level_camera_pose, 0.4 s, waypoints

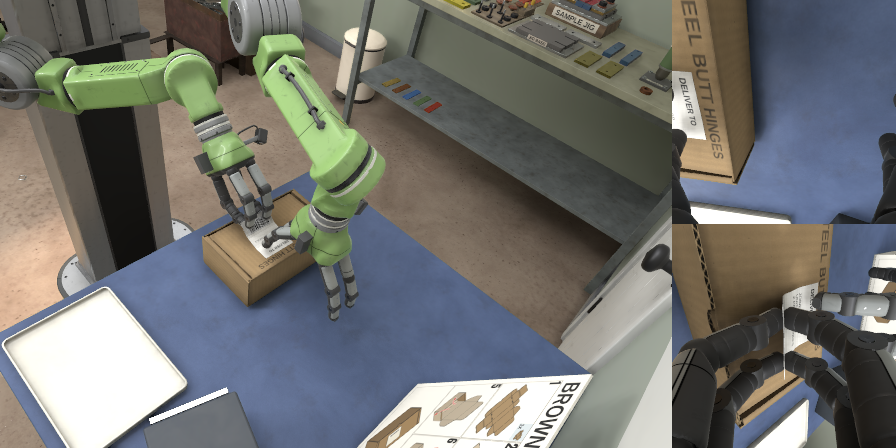R -47 605 593, 50 72 -48, 51 -70 -51, 0, tips 18 -5 145, 18 6 146, -18 6 146, -18 -6 145. L 50 624 496, -9 99 10, 71 13 -69, 126, tips 19 82 141, 18 -83 141, -18 -83 141, -18 83 142. Base. Camera 700, 11 71 70, 99 -16 0
R488651398550572452551430449000t500500500i500500500m500500500r500500500 L513656374491599510571513431126t500500500i500500500m500500500r500500500 B500500500

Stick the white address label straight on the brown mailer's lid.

Rt500509496i500485492m500484491r500513494 L513660374491599509571512430126i500500501m500500501
